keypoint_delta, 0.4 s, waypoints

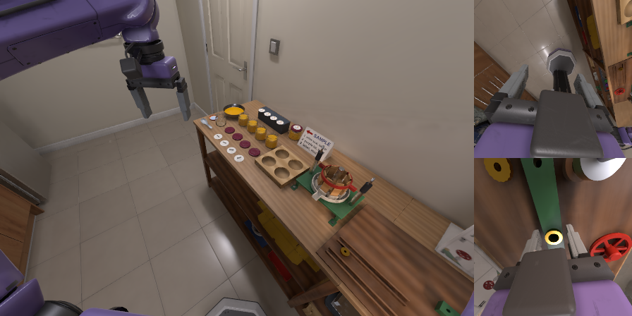R 686 677 -50, 0 100 0, -83 0 -56, 52. L -178 226 385, 0 100 0, 99 0 -11, 94. Base. Camera 708, 0 71 70, 100 0 0

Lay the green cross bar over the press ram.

R499508500500500500500500500 L500500500
